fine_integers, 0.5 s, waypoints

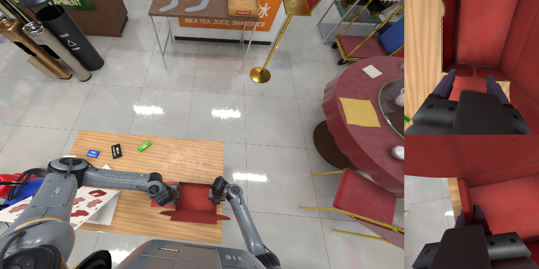R 150 -84 823, -40 0 -92, -2 100 0, 20. L 171 150 888, 1 -9 -100, -100 1 -1, 72. Base. Head 6 69. Camera 216 5 1769, 36 4 -93, 10 -100 0
14993,-8361,82311,219,-27265,12,2004,17091,14992,88845,21725,-21886,1067,7244,0,0,0,992,12000

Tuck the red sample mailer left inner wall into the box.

14772,-8054,82602,241,-26884,120,35,16979,15119,88474,21669,-21857,989,7286,-56,-32,-1,924,11950
